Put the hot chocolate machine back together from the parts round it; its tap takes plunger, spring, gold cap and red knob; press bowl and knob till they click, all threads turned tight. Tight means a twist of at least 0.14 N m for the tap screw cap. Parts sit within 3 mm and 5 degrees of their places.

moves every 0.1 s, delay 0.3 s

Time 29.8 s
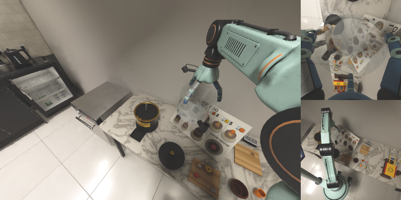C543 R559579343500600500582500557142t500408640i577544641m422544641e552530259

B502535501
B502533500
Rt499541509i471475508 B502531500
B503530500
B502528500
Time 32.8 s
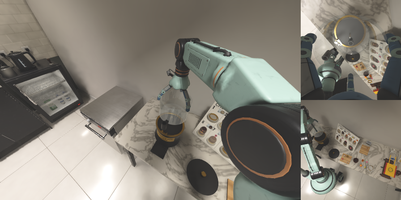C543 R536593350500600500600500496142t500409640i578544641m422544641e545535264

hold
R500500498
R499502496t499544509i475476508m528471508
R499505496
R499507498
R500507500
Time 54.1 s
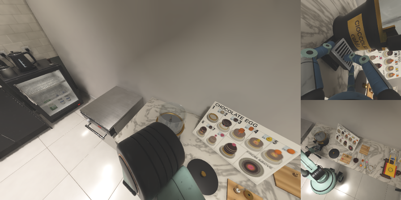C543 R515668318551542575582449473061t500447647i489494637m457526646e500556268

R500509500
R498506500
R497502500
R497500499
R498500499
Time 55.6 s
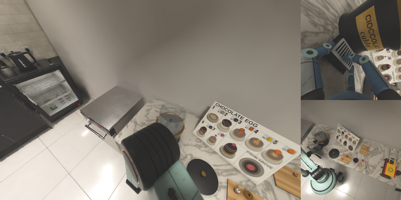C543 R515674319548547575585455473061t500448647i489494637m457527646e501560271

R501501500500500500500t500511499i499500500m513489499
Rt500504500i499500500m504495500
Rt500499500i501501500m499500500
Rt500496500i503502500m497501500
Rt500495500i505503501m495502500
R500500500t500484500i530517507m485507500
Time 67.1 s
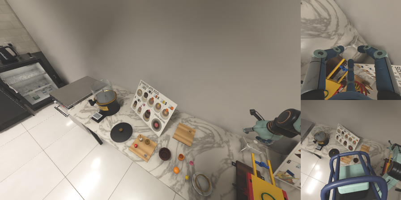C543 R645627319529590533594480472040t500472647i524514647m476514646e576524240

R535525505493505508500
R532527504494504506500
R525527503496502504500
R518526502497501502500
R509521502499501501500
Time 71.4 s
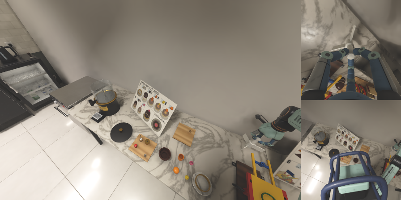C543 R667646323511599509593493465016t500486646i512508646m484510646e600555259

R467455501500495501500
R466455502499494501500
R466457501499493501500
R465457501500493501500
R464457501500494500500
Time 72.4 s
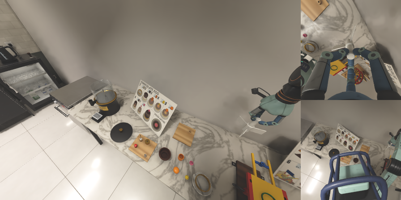C543 R632600324509599511599492485015t500486646i512507646m484509646e577529247

R472469501500497501500
R477475501500498501500
R484483501500498501500
R490489501
R495494501
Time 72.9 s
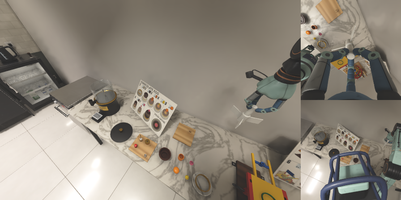C543 R612578325508599512600493494015t500486646i512507646m484509646e567522241

hold
hold
hold
hold
B500502500
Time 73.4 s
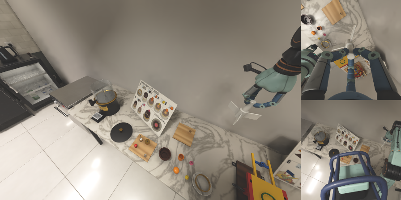C543 R608573325507599512600493496015t500486646i512507646m484509646e566522241

B500503500
R499500500 B499505500
B499506500
B499508500
B499509500
B499511500
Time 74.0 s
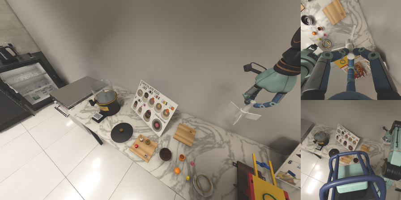C543 R608574325507599512600493496015t500486646i512507646m484509646e566522240

Rt499515492i482489488m518487489 B499513500
Ri482490489m518488490 B498514500
B498516500
Rt499515492 B498517500
B498518500
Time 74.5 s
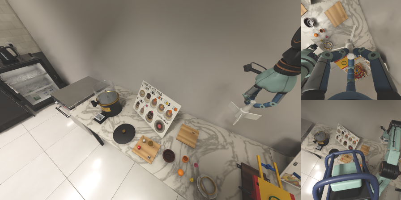C543 R608574325507599512600493496015t500486646i512507646m484509646e567522240

B498520501
B497522501
B497523500
B497524500
B497525500
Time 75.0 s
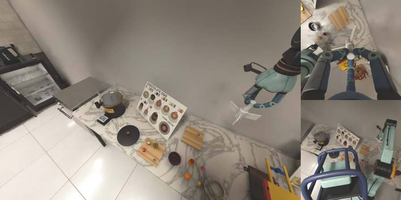C543 R608574325507599512600493496016t500486646i512508646m484509646e566522240

B497527500
B497528500
B497529500
B497530500
B496531500
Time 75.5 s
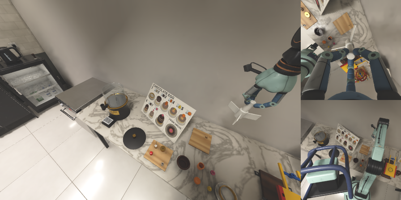C543 R608574325507599512600493496016t500486646i512508646m484509646e567522240

B496532501
B496533501
B496534500
B496535500
B496535500
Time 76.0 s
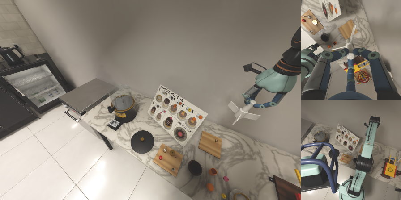C543 R608573325507599512600493496016t500486646i512508646m484509646e568522240

Rt499515493i483489489m519488489 B496536500
Rt499515493 B496538500
Rt499515493 B495538501
Rt499515492 B495538501
Rt499515492 B495539500
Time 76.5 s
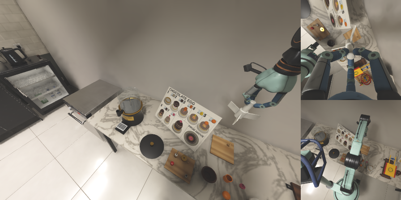C543 R608574325507599512600493496016t500486647i512507646m484509646e566522241

Rt499515492 B496540500
Rt499515492 B496540500
Rt499515492 B495540500
Rt499515492 B495541500
Rt499515492 B495541501
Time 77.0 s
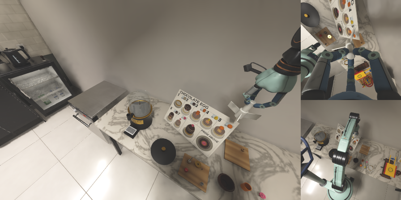C543 R608573325507599512600493496016t500486647i512507646m484509646e566522240

Rt499515492 B495540501
Rt499515492 B495541500
Rt499515492 B496541500
Rt499515492 B496541500
Rt499515492 B495540500
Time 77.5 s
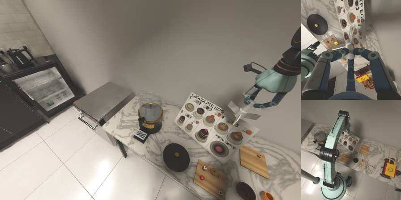C543 R608574325507599512600493496016t500486647i512507646m484509646e568522239

Rt498515492i483489489 B495540500
Rt498515492 B495540501
Rt498515492 B495540501
Rt498515492 B496539500
Rt498515492 B496539500
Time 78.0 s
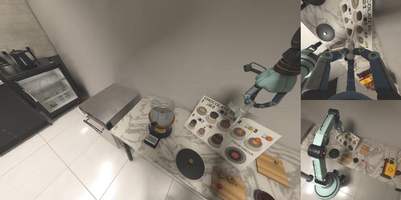C543 R608574325507599512600493496016t500486647i512507646m484509646e566522241

Rt498515492m519488488 B495539500
Rt498515492 B495539500
Rt498515492 B496537500
Rt498515492 B496537501
Rt498515492 B496536501
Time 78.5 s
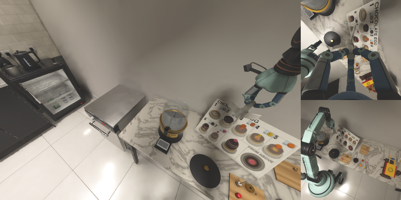C543 R608573325507599512600493496016t500486647i512507646m484509646e566522240

Rt498515492 B496535500
Rt498515492i484490490 B496534500
Rt498515492 B496533500
Rt498515492 B496532500
Rt498515492 B496532500
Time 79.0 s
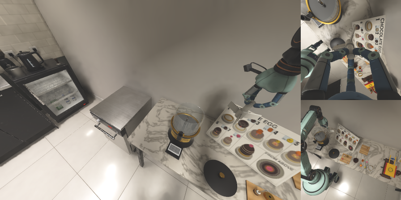C543 R608573325507599512600493496016t500486647i512507646m484509646e566522240

Rt498515492 B496531501
Rt498515492 B497530501
Rt498515492 B497529500
Rt498515492 B497527500
Rt498515492 B497526500
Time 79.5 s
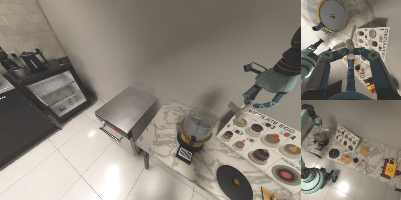C543 R608573325507599512600493496016t500486647i512507646m484509646e566522241

Rt498516492 B497525500
Rt498516492 B497523500
Rt498515492 B497522500
Rt498515492 B498521500
Rt498515492 B498520500
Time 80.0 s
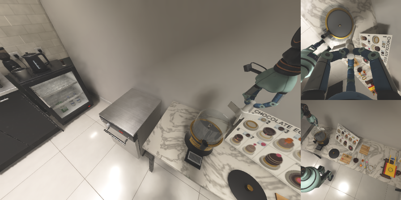C543 R608573325507599512600493496016t500486647i513507646m484509646e567522240

Rt498516492 B498518500
Rt498516492 B498516500
Rt498516492 B498515501
Rt498516492 B498513501
Rt498516492m519487488 B499512500
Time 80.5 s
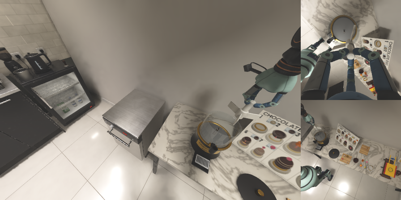C543 R608573325507599512600493496016t500486647i513507646m484509646e567522240

Rt498516492 B499511500
Rt498516492 B499509500
Rt498516492 B499507500
Rt498516492 B499506500
Rt498516492 B500504500
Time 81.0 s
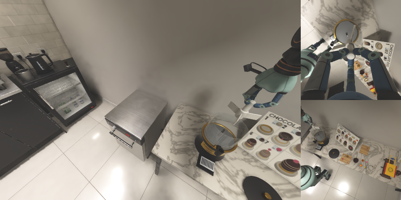C543 R608574325507599512600493496016t500486647i513507646m484509646e566522240

Rt498516492 B500503500
Rt498516492
Rt498516492
Rt498516492
Rt498516492
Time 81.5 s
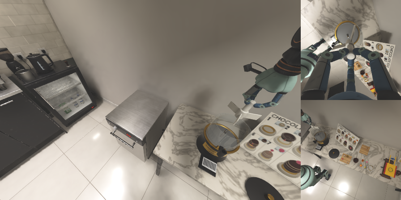C543 R608574325507599512600493496016t500486647i513507646m484509646e566522240

Rt498516492
Rt498516492
Rt498516492
Rt498516491
Rt498516491m520487488
Rt498516491
R500501500500501500500t498516492
R500509500500505500500t498516492
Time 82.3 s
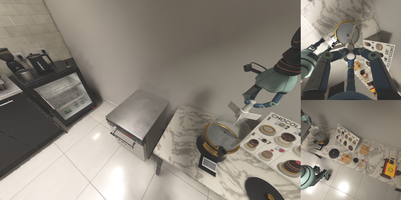C543 R608573325507599512600493496016t500486647i513507646m484509646e566522240

R500518501500509500500t498516492
R500526502500514500500t498516492i484491490
R500530502500517499500t498516492
R500526501500511499500t498517491i483490489m521486487
R499518500500504500500t498519490i481488487m523485485
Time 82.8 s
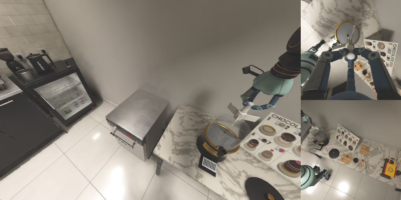C543 R608579326508599511599493486016t500486647i513507646m484509646e566522241

R500508500500501500500t498521488i478487485m525484483
Rt498516492i485490490m520487488
R500500500t498516492
Rt498516492
Rt498516492
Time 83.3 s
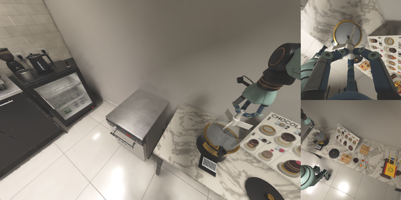C543 R608589326510599509596493472015t500486646i512507646m484509646e566522242

Rt498516492
Rt498516492i484491491
Rt498516492
Rt498516492
R503501499500500502500t498516492
R505501498500500503500t498516492
R507501498499500504500t498516492
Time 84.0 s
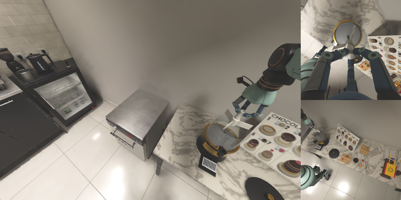C543 R608589326510599509596493472016t500486647i513507646m484509646e566522241

R506504497499500504500t498516492
R504515498t498516492i484491490
R501525499t498516492
R500527500t498516492
R500524500t498517491i483490489m520486487
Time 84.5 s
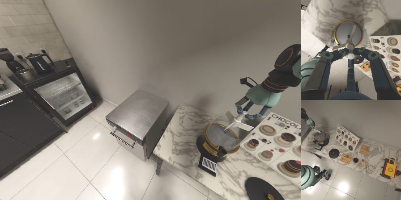C543 R611592325504600509596498472016t500486647i513507646m484509646e568523243

R500521500t498518490i482489488m522485486
R500519500t498518490
R499519500t498518490
R499520499t498518490
R500520500t498518490
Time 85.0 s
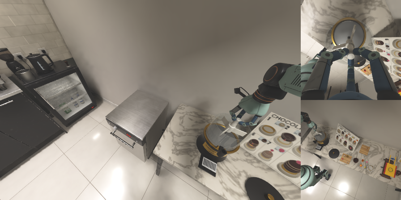C543 R611604325504600509596498472015t500486646i513507646m484509646e569524244

R501519500t498518491
R500519500t498518491
R499520499t498516492i484491491m519486488
R500516499t498517491i483490490m520486487
R500511499t498519489i480489487m522484485
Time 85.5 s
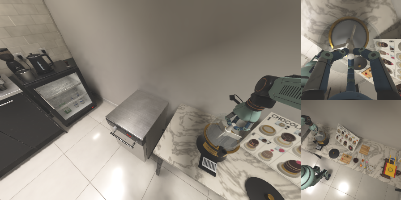C543 R611616325504600509596498472015t500486647i513507646m484509646e570526247

Rt498521488i478488485m525483483
R500502499t498522487i476487484m525483482
Rt498522487
Rt498521488
Rt499516491i482490489m520486487
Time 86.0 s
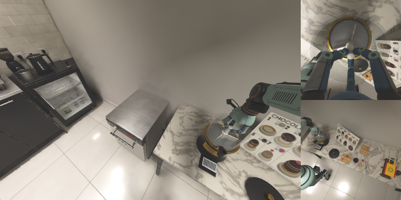C543 R611621325504600509596498472015t500486646i513507646m485509646e571527248

Rt500506498i493497497m507495497
Rt500499500i501500500m499500500
Rt500497500i503502500m497502500
Rt500495500i504503500m496502500
Rt500489499i508506500m491505500
Rm494503501
Rt500494500i505503500m497501500
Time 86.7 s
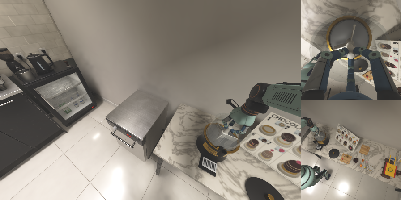C543 R611622325504600509596498472021t500483647i516508647m483510646e571527248

Rt500499500
hold
R500498500
R500491500
R501480499
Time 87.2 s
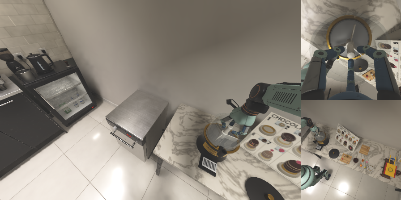C543 R611622325504600509596498472037t500474647i523513647m477513646e571527248

R502467497503500499500
R505460494506501497500t500505500i496498500m504498500
R517469479513505493500
R530485465519510489500t500505500i496498500
R535494459521512486500t500502499i497499499m502499499
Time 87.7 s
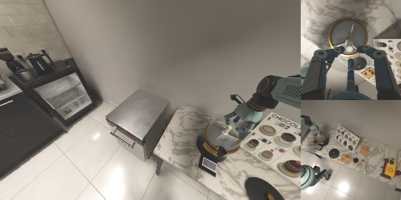C543 R612608324507599513596497471035t500475646i522513647m478513646e568523242

R534499460521511484500t500508497i489494495m510494495
R534502461520511483500t500503499i495497498m504497498
R534503461518512483500t500510496i487493494m512493494
R537505459515513483500t500496502i504502503m495503503
R538507458512514484500t500496502i506503503m496503503
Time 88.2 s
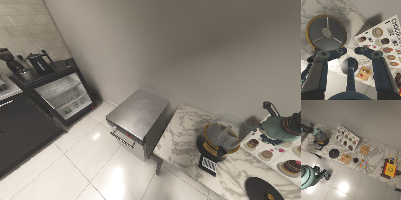C543 R631604304536582544586488450016t500484645i513508644m486508643e558513219

R540512458508514489500
R542518455503514493500
R542524456499514499500
R541528459495513506500
R539531462492513513500
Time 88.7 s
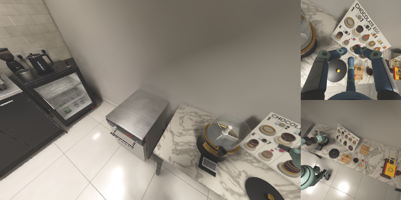C543 R652608282565561545567482428023t500481646i517510646m484510646e558512216

R539534462490513518500
R538535464489512523500
R537535464489512527500
R534532466490510528500
R532531469491509527500
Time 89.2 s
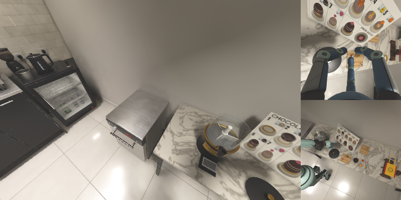C543 R670624263557579523554485417023t500480646i517510646m483510646e572516222

R529532473493508525500
R526532476495507522500
R520531480497505516500
R514530485498503510500
R507525492499501505500
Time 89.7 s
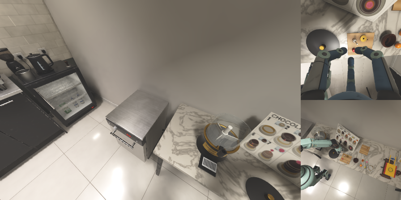C543 R687644244510600502543498410024t500480646i517510646m483510646e608539225

R503518498
R501509500
hold
hold
hold
